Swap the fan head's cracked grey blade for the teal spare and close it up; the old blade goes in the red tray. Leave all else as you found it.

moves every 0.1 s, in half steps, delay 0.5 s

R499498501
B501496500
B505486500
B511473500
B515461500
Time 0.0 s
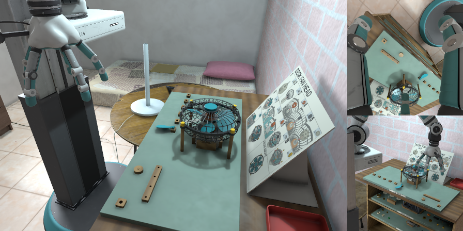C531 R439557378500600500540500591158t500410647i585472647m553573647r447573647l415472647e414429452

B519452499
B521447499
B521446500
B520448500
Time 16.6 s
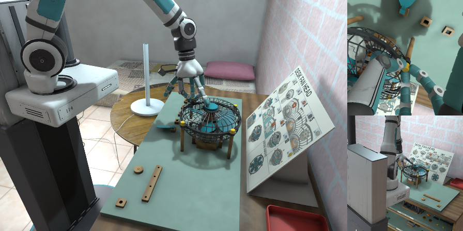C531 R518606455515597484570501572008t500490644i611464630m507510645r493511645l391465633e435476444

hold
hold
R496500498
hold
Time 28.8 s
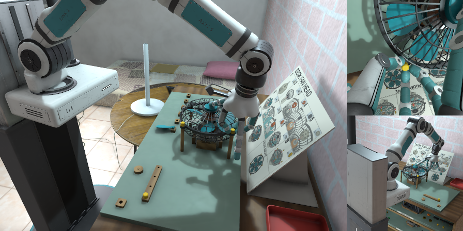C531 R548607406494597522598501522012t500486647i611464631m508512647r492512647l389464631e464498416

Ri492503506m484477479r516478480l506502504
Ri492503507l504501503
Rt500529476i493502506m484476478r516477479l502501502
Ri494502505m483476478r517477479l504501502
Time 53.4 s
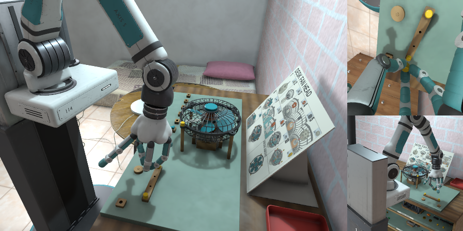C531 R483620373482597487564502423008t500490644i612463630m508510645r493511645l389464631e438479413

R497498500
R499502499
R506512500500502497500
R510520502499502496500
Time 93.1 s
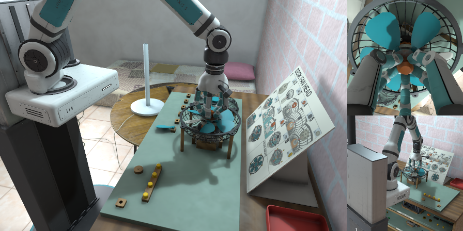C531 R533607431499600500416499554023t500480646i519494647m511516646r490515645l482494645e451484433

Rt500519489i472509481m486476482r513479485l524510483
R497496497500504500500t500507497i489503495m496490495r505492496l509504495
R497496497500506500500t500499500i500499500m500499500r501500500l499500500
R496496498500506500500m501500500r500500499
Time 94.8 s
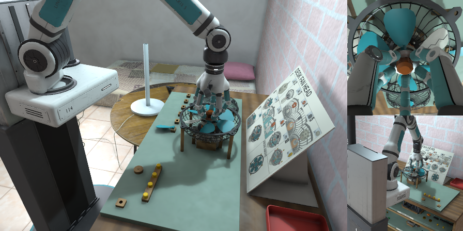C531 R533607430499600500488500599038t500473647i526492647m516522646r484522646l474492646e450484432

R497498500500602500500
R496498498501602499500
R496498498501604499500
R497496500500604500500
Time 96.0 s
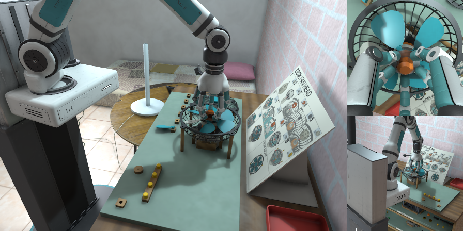C531 R533607430500600500577500436038t500473647i526492647m516522646r484522647l474492647e450484432

R496498498499604499500
R496498498501604499500
R497498500501604499500
R497498500500596500500
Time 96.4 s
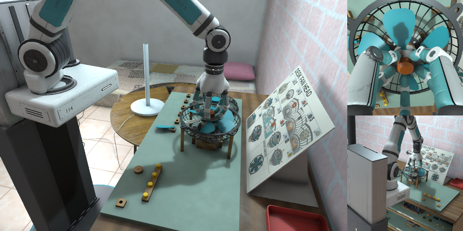C531 R533607431500600500508500400038t500473647i526492647m516522646r484522647l474492647e450484432

R497496500500558500500
R499498499500520500500
hold
hold
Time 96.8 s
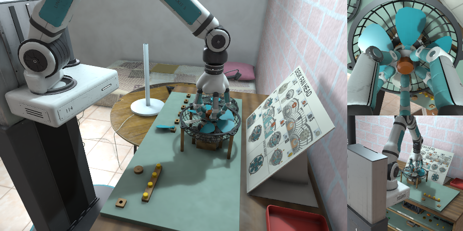C531 R533607430500600500434500425038t500473647i526492647m516522646r484522647l474492647e450484432

R497496500500498500500t500502500i498500500m499499500r502498500l502500500
R497496500500496500500t500505500i495501500m497496500r503495500l505501500
R497498500500494500500t500505500r503495500
R497498500500494500500t500505500i495502500m497496500r504495500l505502500
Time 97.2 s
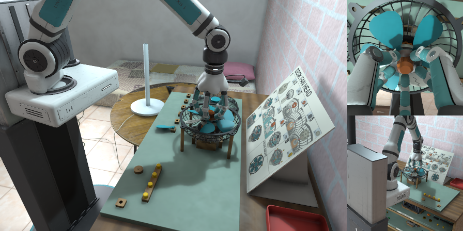C531 R533607430500600500412500453038t500473647i526492647m516522646r484522647l474492647e450484432

R499498499500494500500t500505500i495502500m497496500r504495500l505502500
R497498497500486500500t500501500i499500500m497496500r504495500l505502500
R496498498500450500500t500502499i497501499m499499499r503497498l503501499
R496500498500414500500t500508496i489503494m495492495r508491493l511504494
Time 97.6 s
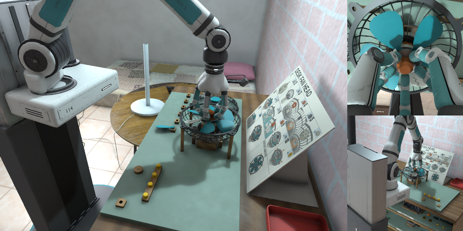C531 R533607431500600500413500451031t500477647i523492647m514519647r486518647l478493647e450484432

R499500499501400499500t500515492i480506489m490486490r513485488l518506488
R499498499501396499500t500518490i476507485m487482487r515481485l522507485
R499496499500396500500i477506486l522506486
R499496499500396500500r515482486l521505487
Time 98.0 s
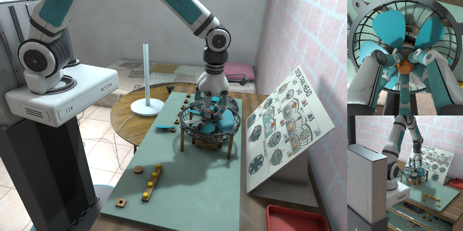C531 R533606431499600500424499435026t500478648i522493648m512517647r487516648l480493648e450484432

R497496500501396499500
R497496500501396499500i477505487
R497496500500396500500
R497496500500396500500
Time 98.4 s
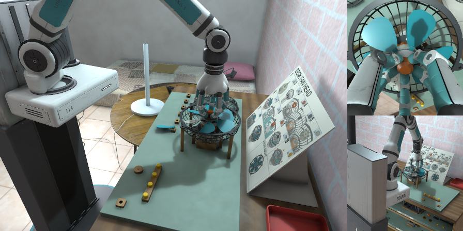C531 R533607430500600500492500400023t500480647i520495646m512516646r488515647l481495646e450484432

R497496500500396500500
R497496500500398500500
R497496500500398500500
R497496500500396500500i477504487m488483488r516483486
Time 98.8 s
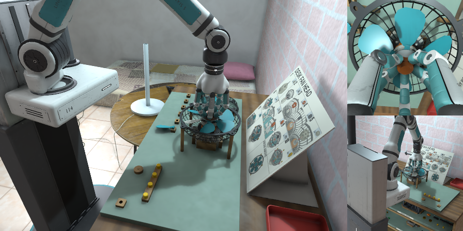C531 R533607430500600500565500424023t500480646i520495646m512516646r488515647l481495646e450484432

R497496500500396500500
R497496500500396500500
R497496500500396500500
R496496498500396500500
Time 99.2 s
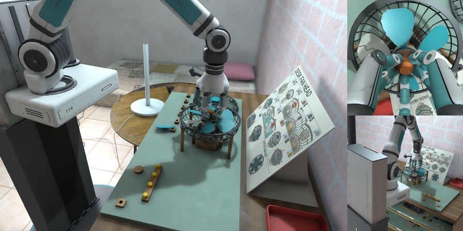C531 R533607430500600500600500493023t500480646i520495646m512516646r488515647l481495646e450484432

R496496498500396500500i477503487r516483486l522504487
R496496498500396500500
R496496498500396500500
R496496498500396500500
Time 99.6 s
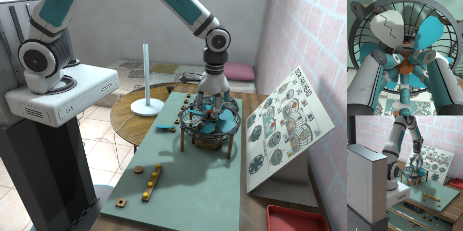C531 R533607430500600500575500567023t500480646i520494646m512516646r488515647l481495646e450484432

R496496498500396500500
R496496498500396500500
R496496498500396500500
R496496498500404500500
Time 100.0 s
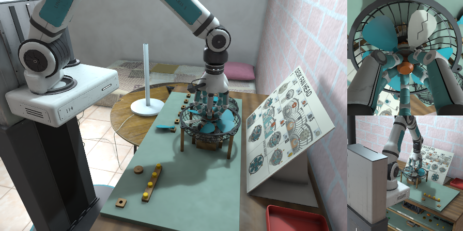C531 R533607431500600500504500600023t500480646i520494646m512516646r488515647l481495646e450484432

R496496498500440500500r517483486l522503487
hold
hold
hold
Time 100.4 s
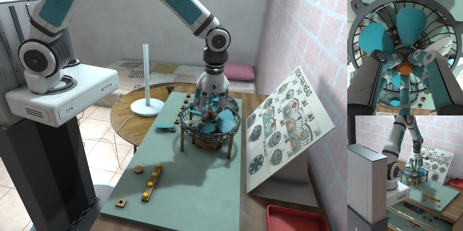C531 R533607431500600500432500573023t500480647i520494646m512516646r488515647l481495646e450484433

R497496497500502500500t500509496i488502494m493492495r509491494l512501494
R497496497500504500500t500501500i499500500m500499500r500499500l501500500
R497496497500506500500t500499500i501500500m500501500r500501500l499500500
R497496497500506500500
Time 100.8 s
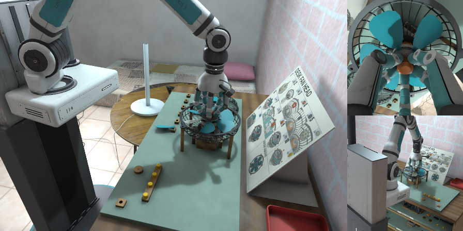C531 R533606431500600500415500552023t500480647i520494646m512516646r489515647l481494646e450484433

R497498497500508500500t500499499i500500499m500500499r500500499l500499499
R496498498500516500500i501500499m501501499r500500499l500499499
R497498500500550500500t500495500i504498500m503504500r498504499l497498499
R499498499500586500500t500494499m503505500r496506499l496497499
R499498499500600500500t500496500m502504501r497505500
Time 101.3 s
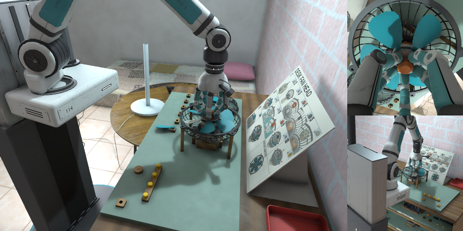C531 R533606431500600500416500555027t500478647i522493647m513517646r487517647l479494647e450484432

R497498500499602499500m501501500r499502500l498499500
R497498500499604499500m500500501l499500501
R497498500500604500500
R497498500500604500500
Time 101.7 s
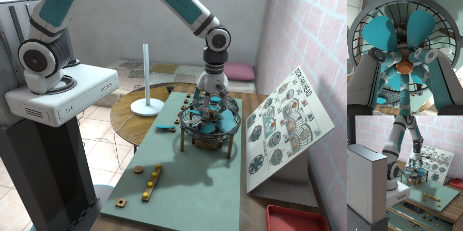C531 R533606430499600500443500582034t500474647i524492646m515520646r485520646l476493646e450484432

R499498499500604500500
R496498498500602500500
R496498498500602500500
R499496499500604500500
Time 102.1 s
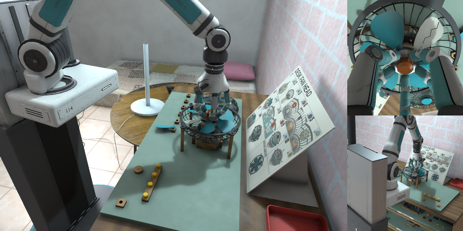C531 R533606431500600500518500598038t500472647i526492647m516522647r484522646l474492647e450484432

R499496499500604500500
R497498500500604500500
R497498500499604499500
R497498500499604499500
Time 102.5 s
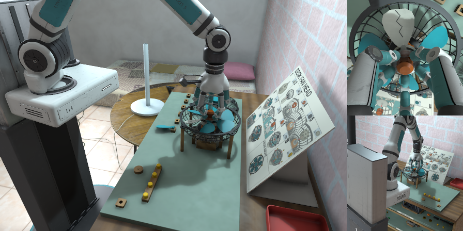C531 R532606430500600500582500557038t500472647i526492647m516521647r484522646l474492647e450484432

R497498500501604499500
R497498497501602499500
R497498497500602500500
R497498500500604500500
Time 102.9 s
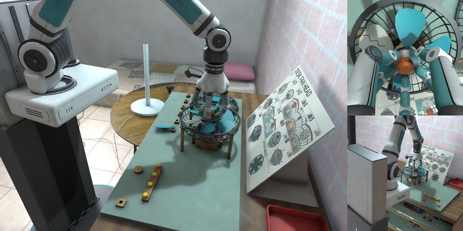C531 R533606431500600500598500480038t500472647i526492647m516521647r484522646l474492647e450484433

R497498500500604500500
R497498500500604500500
R499498499500604500500
R499498499500604500500
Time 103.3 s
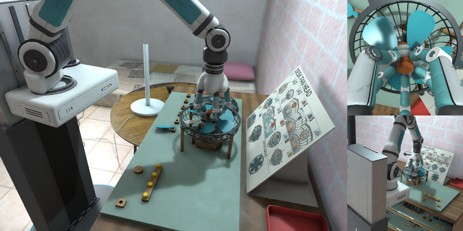C531 R533606430500600500555500416038t500472647i526492647m516521647r484522646l474492647e450483432

R496498498499604499500
R496498498499602499500
R497498500500596500500
R497498500500560500500
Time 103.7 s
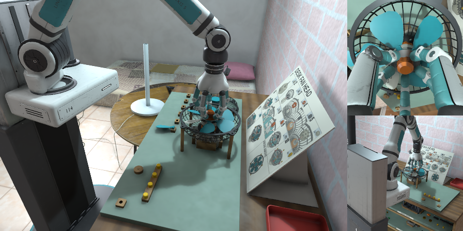C531 R533606431500600500478500402038t500472647i526492647m516521647r484522646l474492647e450484432

R497498500500520500500
hold
hold
R499498499500498500500t500502500i498501500m498498500l502500500
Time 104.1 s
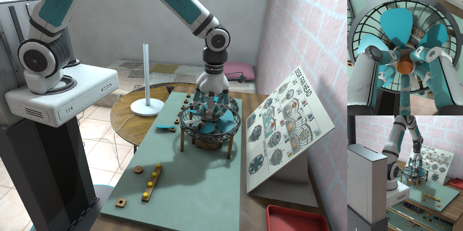C531 R533606430500600500416500445038t500472647i526492647m516521647r484522646l474492647e450484432

R499498499500496500500t500505500i495502500m496495500r502497501l505501500
R499498499500494500500t500505500
R497498500501494499500t500505500i495502500m496495500r503496500l505502500
R497498500501494499500t500505500i495501500m496495500r504495500l505502500
R496496498500486500500t500501500i495501500m499499500r504495500l505502500
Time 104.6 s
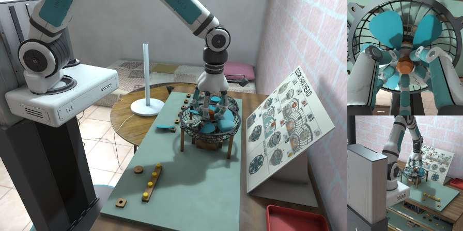C531 R533606431500600500412500453038t500473647i526492647m516521647r484522646l474492647e450484433

R496498498500450500500t500502499i498500499m498497498r501498499l502501499
R497498500500414500500t500508495i490503494m493489493r506492494l510504494
R497498500500400500500t500515492i482506489m488482488r510486489l517507489
R497498500500398500500t500518490i477507485m486479484r514481486l522508485
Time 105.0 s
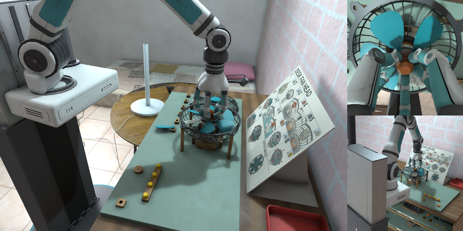C531 R533606431500600500414500449029t500478647i521493647m512517648r486519647l479493647e450484432

R497496500501396499500t500517491i478507486m486479485r513482487l521508486
R497496500501396499500i478507487l521508487
R496496498500396500500
R496496498500396500500m487479485
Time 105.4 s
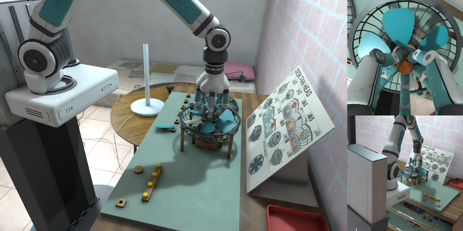C531 R533606430500600500445500416026t500479647i520494647m511517647r488517647l481493647e450484432

R497496500500396500500
R496496498500396500500
R496496498500396500500m488478486r512482487
R497496500500396500500
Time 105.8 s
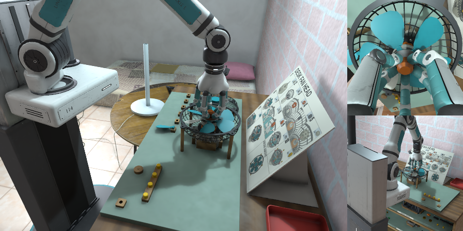C531 R533606431500600500521500402024t500479646i519494646m511516647r489517646l482494646e450483432

R497496500500396500500
R497496500500396500500
R496496498500396500500
R496496498500396500500
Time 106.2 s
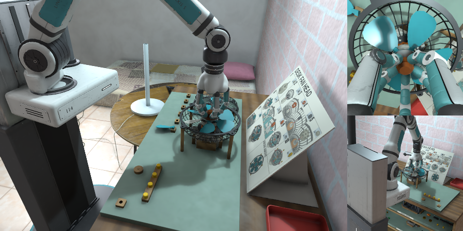C531 R533606431500600500590500456024t500480646i519494646m511517647r489517646l481494646e450483432

R497496500500398500500
R497496500499398501500
R497496500499396501500
R499496499500396500500
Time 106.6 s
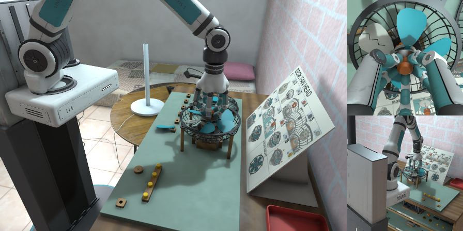C531 R533606431500600500597500523024t500480646i518494646m511516647r488517646l481494646e450483432

R497496497500396500500
R496496498500396500500i479507487m489478486r511481488
R497496500500396500500
R497496500500396500500
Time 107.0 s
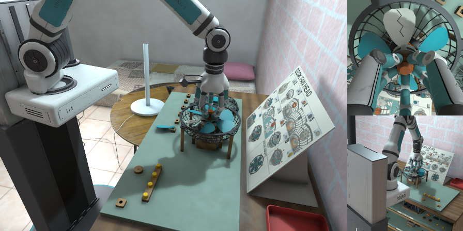C531 R533606431500600500552501585024t500479646i518494646m511516647r488517646l481494646e450484433

R497496500500396500500
R497496500500404500500
R497496500500440500500
hold
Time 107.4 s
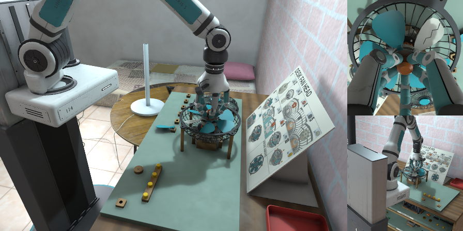C531 R533606431500600500475500597024t500479646i518494646m511516647r488516646l481494646e450484433

Rt500514493i482507489m491480488r509484490l518506489
R496496498501500499500t500512495i485506492m493483491r507487493l515505492
Rt500512494r507487492
R499496499500500500500
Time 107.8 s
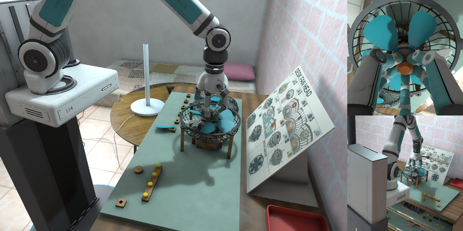C531 R533606431500600499417500556024t500479646i519494646m511516647r488516646l481494646e450483433

hold
hold
hold
hold
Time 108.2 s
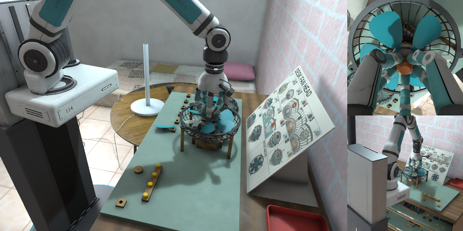C531 R533606431500600500415500553025t500479647i519494646m511516647r488516646l481493646e450483433

hold
R499494499
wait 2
R499494499500502500500t500506497i492503496m496491495r503493496l508503496
R499494499500504500500t500499500i499500500m500499500r500499500l501500500
R499494499500504500500i501500500m500501500r499500500l499500500
R499496499501504499500
R497498497501506499500t500499499i501500499m500500499r500500499l499499499
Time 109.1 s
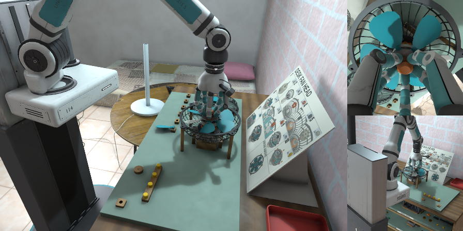C531 R533606431500600500415500553025t500479647i519494647m511516647r488517646l481494646e450483433

R496498498500516500500m501500499r499500499
R497498500500550500500t500495500i505498500m503503499r497503499l495498500
R497498500500584500500m504505499r497504499l495498500
R497498500500600500500t500497500m503504499r497503500l496499500
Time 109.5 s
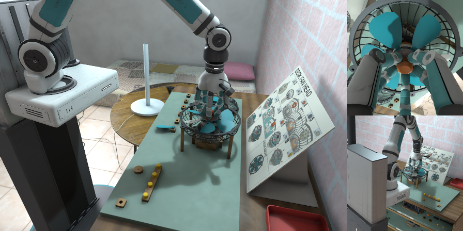C531 R533606430500600500417500555029t500478647i521493647m512518648r487519647l479493647e450483432

R497498500500604500500r499501501
R497498500500604500500
R497498497500604500500
R497498497500604500500m500499500
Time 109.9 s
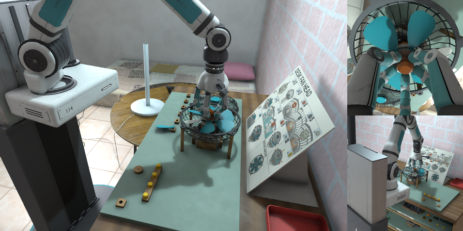C531 R533606430500600500442500582035t500474647i524492647m514520647r485521646l476492647e450483432

R497498500500604500500
R497498500500602500500
R497498500500602500500
R499498499500604500500
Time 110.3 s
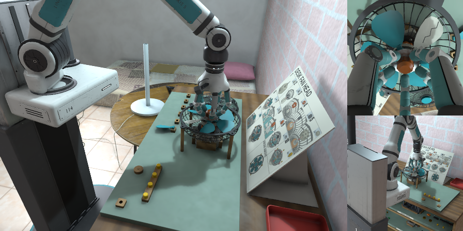C531 R533606430500600500518500598039t500473646i526492647m516522646r484522647l474491646e450483432

R499498499500604500500
R496498498500604500500
R496498498500604500500
R497496500500604500500
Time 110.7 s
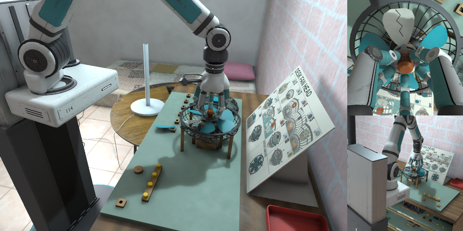C531 R533606430500600500583500556038t500473646i526492647m516522646r484522647l474491646e450483432

R499496499500602500500
R499498499500602500500
R497498500500604500500
R497498500499604499500
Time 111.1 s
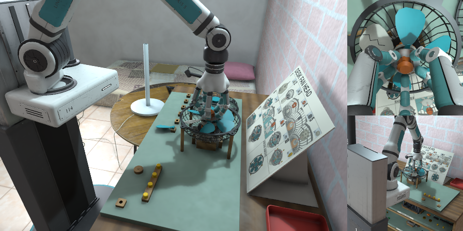C531 R533606430500600500598500480038t500473646i526492647m516522646r484522647l474491646e450483432

R496498498499604499500
R496498498501604499500
R499498499501604499500
R499498499500604500500
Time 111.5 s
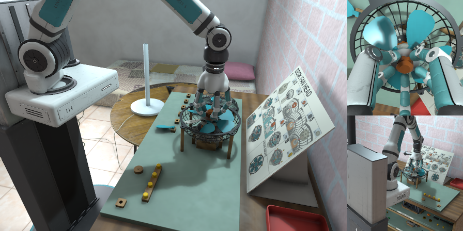C531 R533606430499600500555500416038t500473646i526492647m516522646r484522647l474491646e450483432

R497498500500602500500
R497498500500602500500
R497498500500596500500
R497498500500560500500
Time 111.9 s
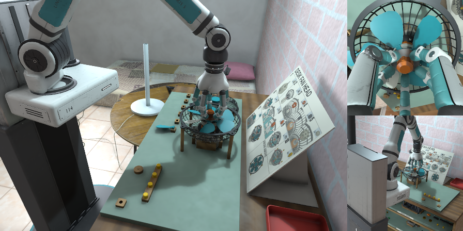C531 R533606430500600500478500402038t500473646i526492647m516522646r484522647l474491646e450483432

hold
hold
R497498497499500499500
hold
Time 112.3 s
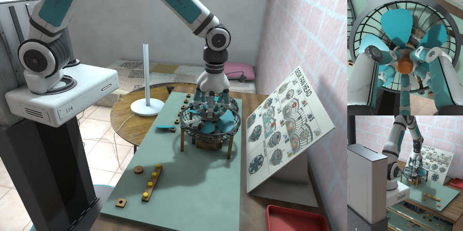C531 R533606430500600500414500449038t500473646i526492647m516522646r484522647l474491646e450483432

R497496500500500500500
hold
Rt500501500i498501499r502498499l501501500
R499498499500498500500t500504500i494502499m497497500r504495499l504502500
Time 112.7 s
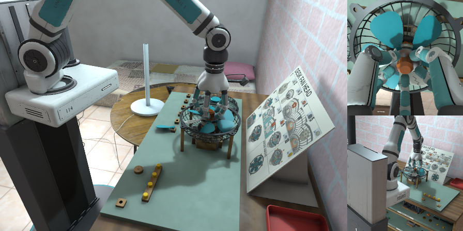C531 R533606430500600500412500453038t500473646i526492647m516522646r484522647l474491646e450483432

R499498499500496500500i495502500r503496500
R497498500500496500500t500504500i496501500m497497500r503496500l505501500
R496498498500496500500t500504500i496502500m498497500r503496500l505501500
R496498498500494500500t500504500i495502500m498497500r503496500l505501500
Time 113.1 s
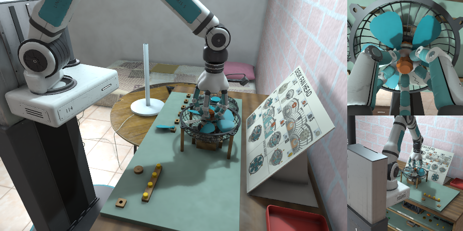C531 R533606430500600500412500453038t500473646i525492647m516522646r484522647l474492646e450483432

R499498499500484500500t500500501i499500500m498496500r500500499l500500499
R499500499500450500500t500502499i495501498m498497499r503496498l505502498
R497500500500416500500t500509496i487504493m493491494r509489493l513505493
R497498500500400500500t500514492i479506488m489485489r514482488l521508488
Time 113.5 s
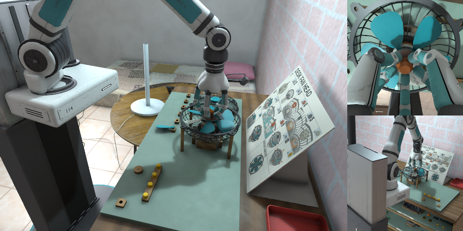C531 R533606430500600500413500450028t500478646i521493647m513518646r487517647l478493647e450483433

R499498499500396500500t500516491i477506486m487483487r515481486l523509486
R497498497501396499500
R497496497501396499500t500514492
R497496497500396500500
